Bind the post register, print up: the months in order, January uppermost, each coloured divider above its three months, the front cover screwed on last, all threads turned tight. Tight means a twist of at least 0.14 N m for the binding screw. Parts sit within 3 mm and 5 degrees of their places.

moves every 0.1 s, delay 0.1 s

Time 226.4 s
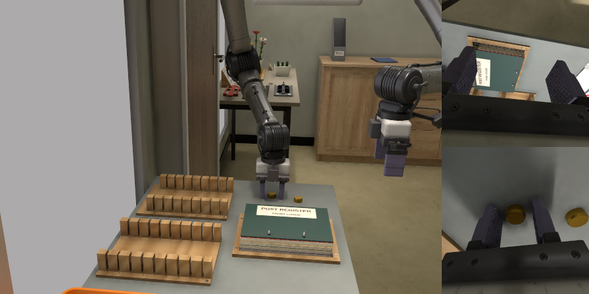C519 R538652567500600500600500491042e518564634 L593599492500600500489500401094e655550544

R500500500500499500460
R500500500500500500460
hold
R500500500500500500465
hold
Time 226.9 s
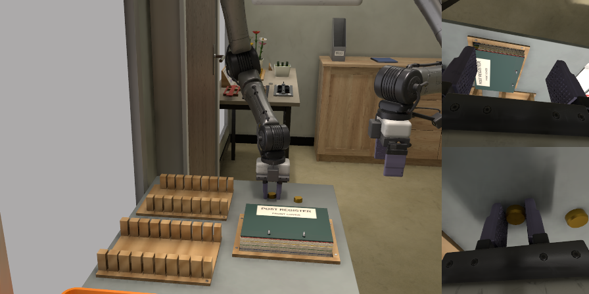C519 R538652567500600500600500491024e517564634 L593599492500600500489500401094e655550544

hold
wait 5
R500488500500493500500
R500476499500485500500
R499466496500482500500
R499461490501482500500
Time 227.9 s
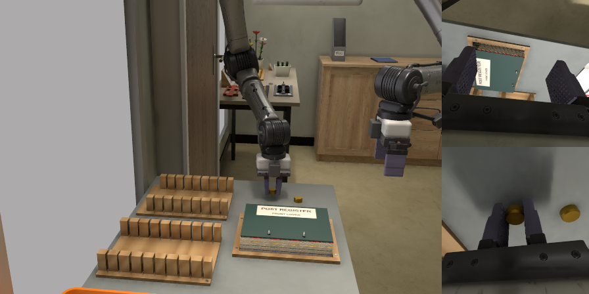C519 R538647567500600500600500502023e515564636 L593599492500600500489500401094e655550544

R497465474501482500500
R495473458500482500500
R494483449500483500500
R493492446500483500500
R493496446500482500500
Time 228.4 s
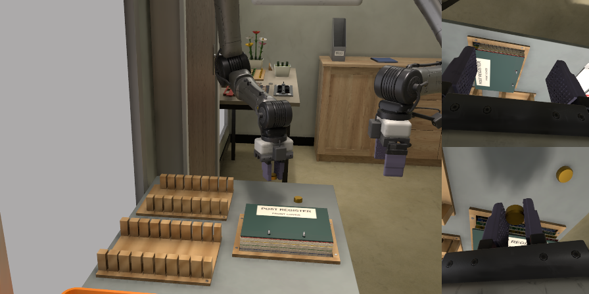C519 R536631551500600500594500535023e508568626 L592599492500600500489500401094e655550544

R493497446500482500500
R493498446500483500500
R493498446499483500500
R493497446499482500500
R493497446500482500500
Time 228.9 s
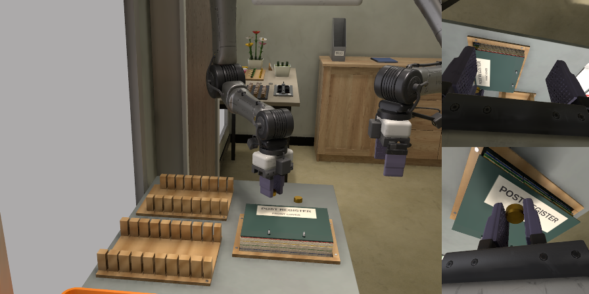C519 R532630521500600500577500564023e502571596 L593599492500600500489500401094e655550544

R494498449500482500500
R495498453500483499500
R495500462500483499500
R496502471499482500500
R497505484499482500500
